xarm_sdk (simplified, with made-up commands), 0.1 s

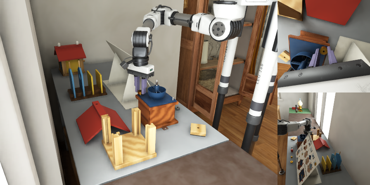R 614 64 894, 0 1 -100, 73 -68 0, 24. Base. Camera 690 932 1288, -7 -90 -42, -100 8 0
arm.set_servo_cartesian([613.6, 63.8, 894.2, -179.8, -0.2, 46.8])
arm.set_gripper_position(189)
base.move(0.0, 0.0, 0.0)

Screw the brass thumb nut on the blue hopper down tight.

arm.set_servo_cartesian([613.4, 63.9, 894.3, -180.2, 0.1, 20.3])
arm.set_gripper_position(3)
base.move(-0.3, 0.0, 0.0)
